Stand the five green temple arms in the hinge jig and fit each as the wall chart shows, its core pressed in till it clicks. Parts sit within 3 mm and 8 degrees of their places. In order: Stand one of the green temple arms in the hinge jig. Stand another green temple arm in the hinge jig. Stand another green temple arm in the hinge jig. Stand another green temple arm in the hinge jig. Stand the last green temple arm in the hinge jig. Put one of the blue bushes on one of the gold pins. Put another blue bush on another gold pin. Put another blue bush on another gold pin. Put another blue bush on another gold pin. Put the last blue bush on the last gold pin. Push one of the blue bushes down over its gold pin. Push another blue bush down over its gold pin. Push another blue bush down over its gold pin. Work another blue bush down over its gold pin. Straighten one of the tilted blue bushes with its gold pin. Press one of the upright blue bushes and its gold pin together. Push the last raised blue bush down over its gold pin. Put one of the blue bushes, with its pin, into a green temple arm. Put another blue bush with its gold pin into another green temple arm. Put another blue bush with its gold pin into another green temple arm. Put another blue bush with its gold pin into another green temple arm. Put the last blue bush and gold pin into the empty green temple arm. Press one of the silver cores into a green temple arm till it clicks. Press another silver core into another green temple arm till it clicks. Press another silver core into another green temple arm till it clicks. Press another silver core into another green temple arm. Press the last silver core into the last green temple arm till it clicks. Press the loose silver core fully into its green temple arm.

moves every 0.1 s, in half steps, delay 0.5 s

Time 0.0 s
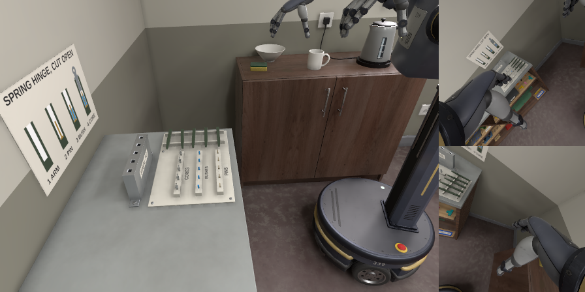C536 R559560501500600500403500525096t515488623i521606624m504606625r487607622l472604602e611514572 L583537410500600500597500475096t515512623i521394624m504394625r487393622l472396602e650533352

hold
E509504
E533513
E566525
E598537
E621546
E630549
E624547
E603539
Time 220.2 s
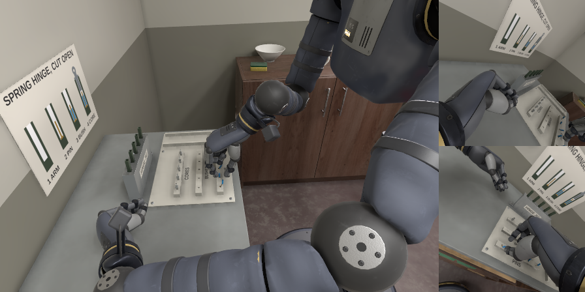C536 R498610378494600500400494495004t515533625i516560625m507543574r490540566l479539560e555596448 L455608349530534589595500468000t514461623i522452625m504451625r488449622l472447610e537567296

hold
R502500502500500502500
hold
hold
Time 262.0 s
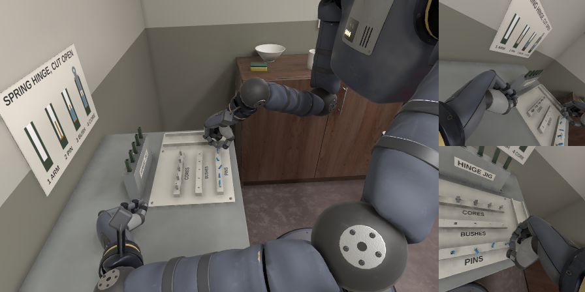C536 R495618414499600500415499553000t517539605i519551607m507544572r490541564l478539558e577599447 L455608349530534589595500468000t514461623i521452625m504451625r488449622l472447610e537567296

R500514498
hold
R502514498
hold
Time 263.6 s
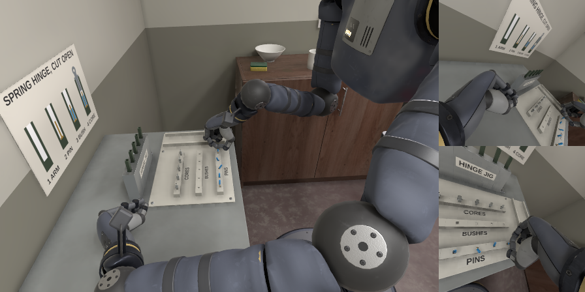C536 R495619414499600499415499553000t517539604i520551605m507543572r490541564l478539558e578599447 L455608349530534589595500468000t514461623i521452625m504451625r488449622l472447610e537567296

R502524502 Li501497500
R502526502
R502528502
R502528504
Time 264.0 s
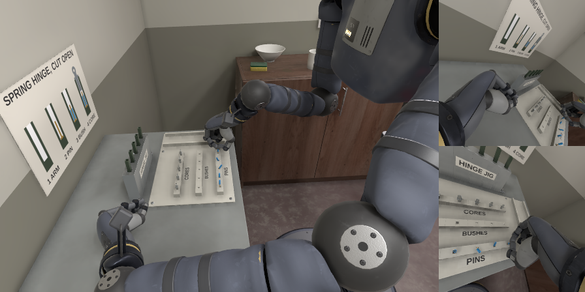C536 R495619414498600499415499553000t517539604i520551605m507543572r490541564l478539558e578599447 L455608349530534589595500468000t514461623i521452625m504451625r488449622l472447610e537567296

R502530504
R504532504
hold
hold
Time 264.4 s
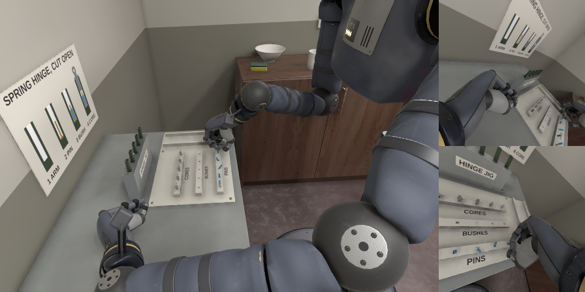C536 R495620414498600499415499553000t517540603i520551605m507543572r490541564l478539558e578599447 L455608349530534589595500468000t514461623i522452625m504451625r488449622l472447610e537567296

hold
Li500498500
hold
hold
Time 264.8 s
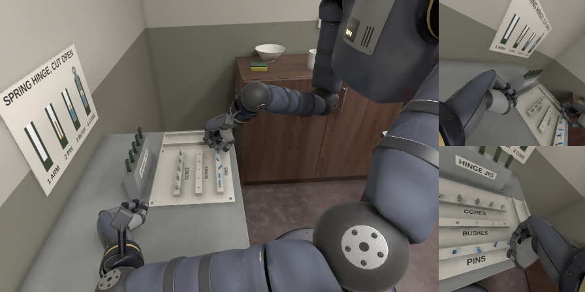C536 R495621414498600499415499553000t517539603i520551604m507543572r490541564l478539558e578599447 L455608349530534589595500468000t514461623i522452625m504451625r488449622l472447610e537567296

R504530502
R504532502
R504534502
R504536502
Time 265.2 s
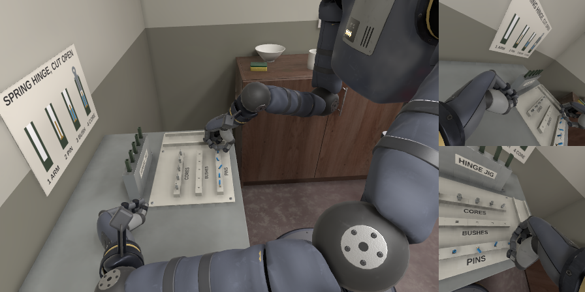C536 R495621414498600499415499553000t517539603i520551604m507543572r490541564l478539558e578599447 L455608349530534589595500468000t514461623i522452625m504451625r488449622l472447610e537567296

Rt501496503i499503503m499500501r500499502l501500501
R504538504r500499501
Ri499503504
Rm500500499l500500499
hold
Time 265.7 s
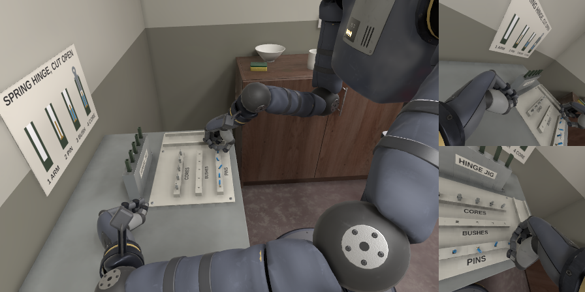C536 R495621414498600499415498553000t517539603i520551604m507543572r490541564l478539558e578599447 L455608349530534589595500468000t514461623i522452625m504451625r488449622l472447610e537567296

Rr500501499
hold
R504534502e499500514
R506536502e495500522
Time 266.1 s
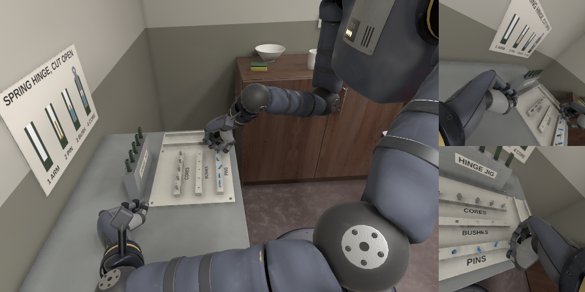C536 R495622414498600499415498553000t517539601i520551602m506544572r490540565l479539558e579599448 L455608349530534589595500468000t514461623i522452625m504451625r488449622l472447610e537567296

R506538502e495500522
R506540502e497500520
R506540502e501500514
R506542502
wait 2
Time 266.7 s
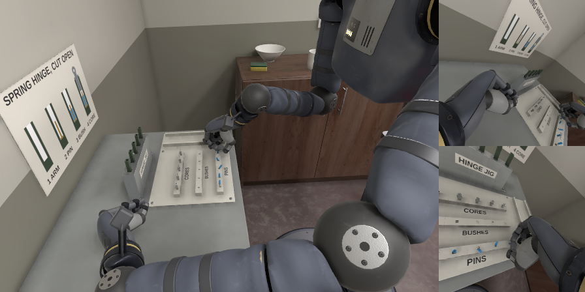C536 R495622414497600499415498553000t517539600i520551602m506544572r490541564l479539558e576599450 L455608349530534589595500468000t514461623i522452625m504451625r488449622l472447610e537567296

R504532502
R504524502
R502518502
R502510500
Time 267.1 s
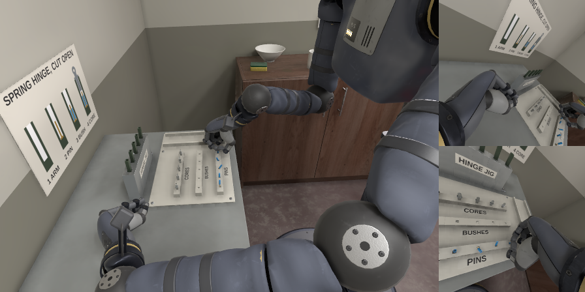C536 R495622414497600499415498553000t517539600i520552601m506544572r490541564l479539558e576599452 L455608349530534589595500468000t514461623i522452625m504451625r488449622l472447610e537567296

R502506500
R500502500
R498500502
R498498502
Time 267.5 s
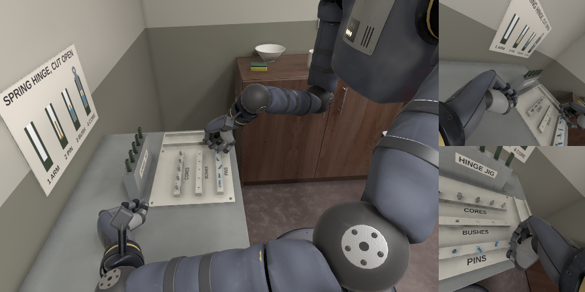C536 R495622414498600499415499553000t517538601i520551602m506543572r490541564l479539558e575599451 L455608349530534589595500468000t514461623i522452625m504451625r488449622l472447610e537567296

R498494500t500499502
R500494500
R500494500
hold
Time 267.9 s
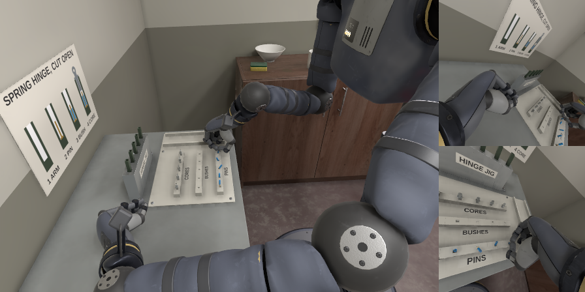C536 R495621414500600500415500553000t517537604i519553606m506543572r490541564l479539558e575599451 L455608349530534589595500468000t514461623i522452625m504451625r488449622l472447610e537567296

Rt500505500i500497500m500500502r500499502l500500502
R500500500 L500500500
Rt500505500
R500498502t500504500
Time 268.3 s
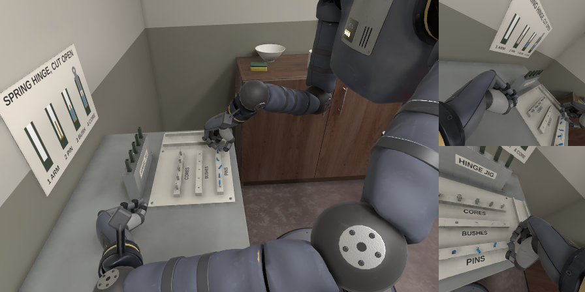C536 R495619414500600500415500553000t518536606i519554607m506543572r490541564l479539558e574599450 L455608349530534589595500468000t514461623i522452625m504451625r488449622l472447610e537567296

R502498504t500500499r500501499l500500499
R502498504t500500499m500500499
hold
Rr500500499l501500499
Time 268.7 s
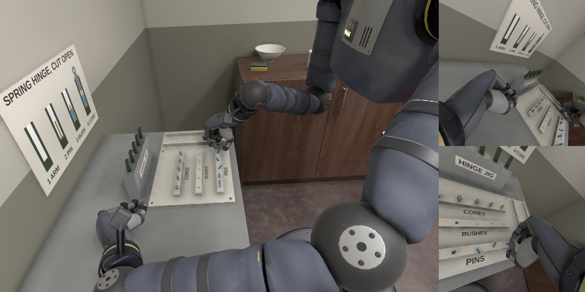C536 R495619414500600500415500553000t517540606i519552608m506543574r490540566l479539560e574599450 L455608349530534589595500468000t514461623i522452625m504451625r488449622l472447610e537567296

hold
hold
Rm500500499
hold
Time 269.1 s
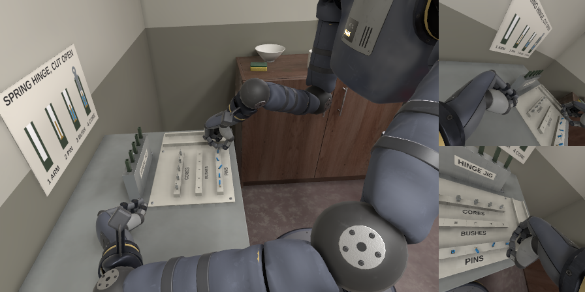C536 R495619414500600500415500553000t517540606i519552608m506543573r490541565l478539559e574599451 L455608349530534589595500468000t514461623i522452625m504451625r488449622l472447610e537567296

hold
Rt500502499i500498499
Ri501497499m500500499r500500498l500500498
Rt501502499m500500498
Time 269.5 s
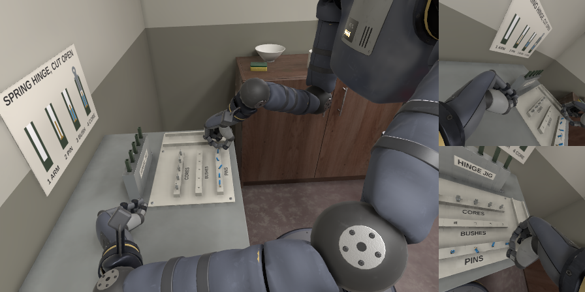C536 R495619414500600500415500553000t517540606i519552608m506543573r490540564l479539558e574599451 L455608349530534589595500468000t514461623i522452625m504451625r488449622l472447610e537567296

Rm500500498r500500498
Rm500501498r500501498l500501498
hold
Rm500500499
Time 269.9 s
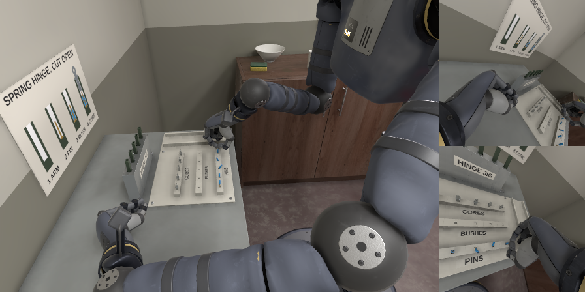C536 R495619414500600500415500553000t517540606i519552608m506543572r490540564l479539558e574599451 L455608349530534589595500468000t514461623i522452625m504451625r488449622l472447610e537567296

Rm500500499
hold
hold
R500502502
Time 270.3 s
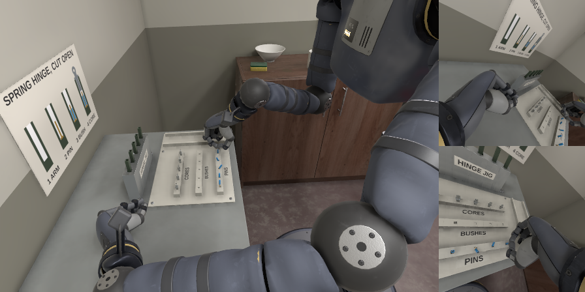C536 R495619414500600500415500553000t518540606i520551608m506544569r490541561l479540555e574599451 L455608349530534589595500468000t514461623i522452625m504451625r488449622l472447610e537567296

R500504502
R500504502
R500504502
Rt500502499
hold
Ri500499499
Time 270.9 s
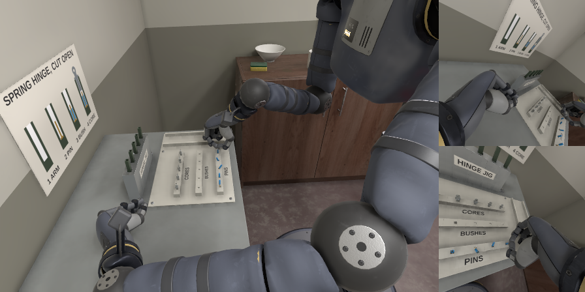C536 R495619414500600500415500553000t518540606i520551608m506544568r490541561l479540555e575599451 L455608349530534589595500468000t514461623i522452625m504451625r488449622l472447610e537567296

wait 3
R502500500
R502502500
Li500498500
R500504502
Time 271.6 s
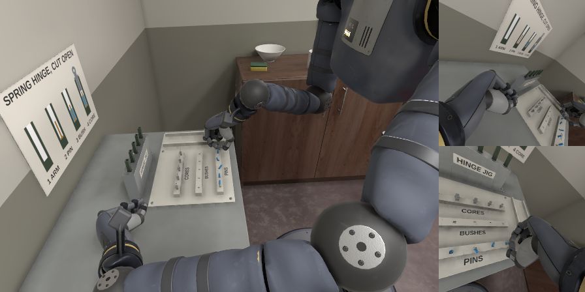C536 R495620415500600500415500553000t517540606i520551608m506544568r490541561l479540555e575599451 L455608349530534589595500468000t514461623i522452625m504451625r488449622l472447610e537567296

R500504502
hold
Rt500503498i500497498
Rt501507497i501494497m500500499r499500499
Rt501508496i501493496m500500497r499501497l500501498
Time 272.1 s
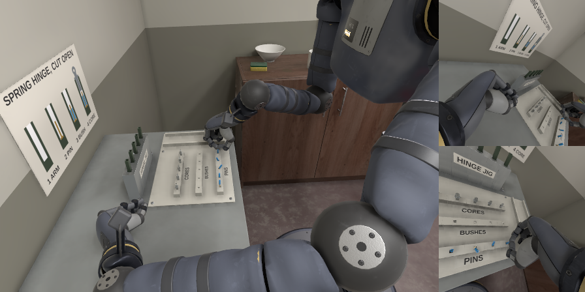C536 R495620415500600500415500553000t517540606i520551608m506544568r490541561l479540555e575599451 L455608349530534589595500468000t514461623i521452625m504451625r488449622l472447610e537567296

hold
Rm500500497r500501497l500501498
Rm500501498l500501498
Rm500501498r500501498
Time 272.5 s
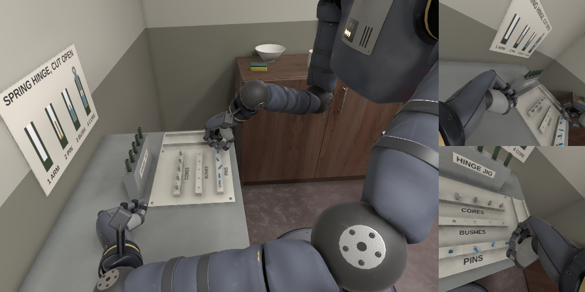C536 R495620415500600500415500553000t517540606i520551607m506544568r490541561l479540555e575599451 L455608349530534589595500468000t514461623i521452625m504451625r488449622l472447610e537567296

R500504500
R500506500
R502510500
R502512500
R502516502
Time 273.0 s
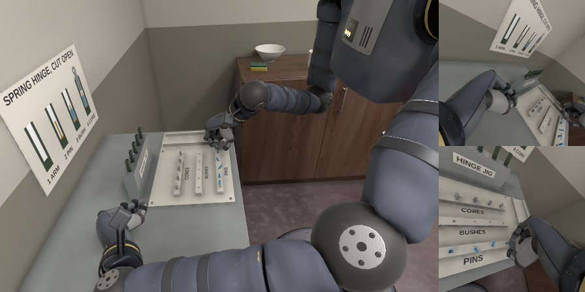C536 R495620415500600500415500553000t517540606i519551607m507545564r490542557l478542552e575599451 L455608349530534589595500468000t514461623i521452625m504451625r488449622l472447610e537567296

R502518502
R502520502
R502522502
R502522502
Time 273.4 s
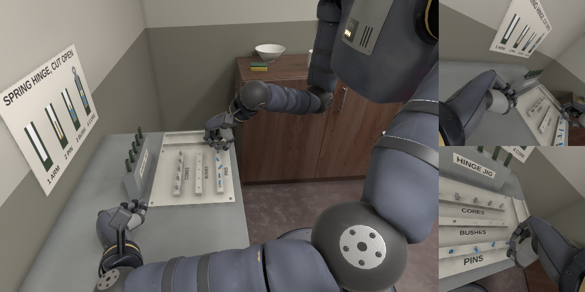C536 R495620415499600500415499553000t517540605i519551606m507545563r490543556l478542551e575599451 L455608349530534589595500468000t514461623i521452625m504451625r488449622l472447610e537567296

R502522502
hold
hold
R502526502
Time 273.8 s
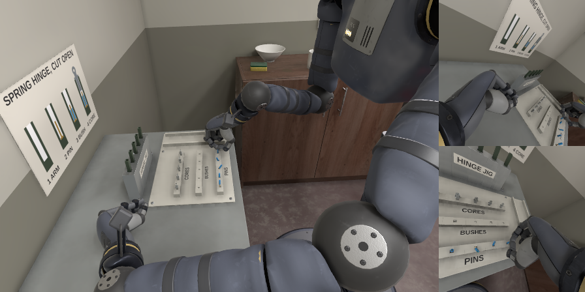C536 R495621415498600499415499553000t517540605i520551606m507545563r490543556l478542551e576599452 L455608349530534589595500468000t514461623i521452625m504451625r488449622l472447610e537567296

R502528502
R502530502
R502532504
R502534504
R502538504
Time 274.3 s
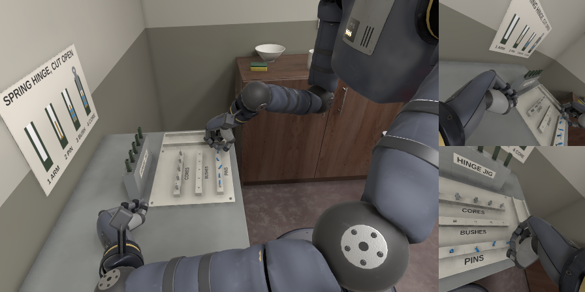C536 R495621415498600499415499553000t517540604i520551605m507545563r490543556l478542551e576599452 L455608349530534589595500468000t514461623i521452625m504451625r488449622l472447610e537567296

hold
R504538504
hold
hold
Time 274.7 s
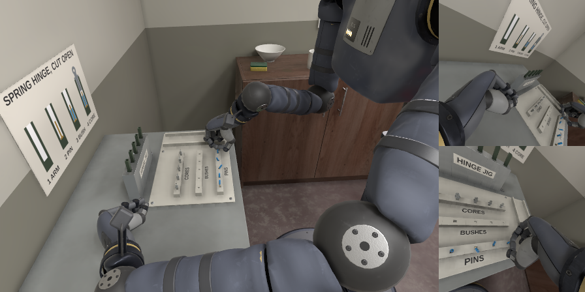C536 R495621415497600499415498553000t517540603i520551604m507545563r490543556l478542551e576599452 L455608349530534589595500468000t514461623i521452625m504451625r488449622l472447610e537567296

R504538502
hold
R504538502
hold
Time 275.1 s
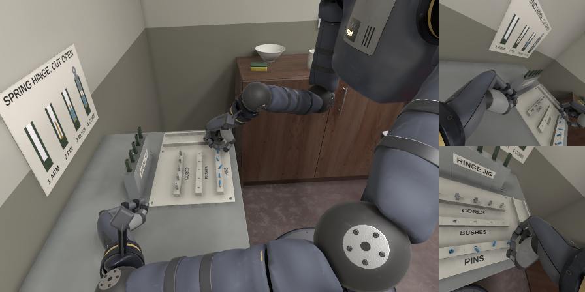C536 R495621415497600499415498553000t517539603i520551604m507545563r490543556l478542551e576599452 L455608349530534589595500468000t514461623i521452625m504451625r488449622l472447610e537567296

R506538502
hold
hold
hold
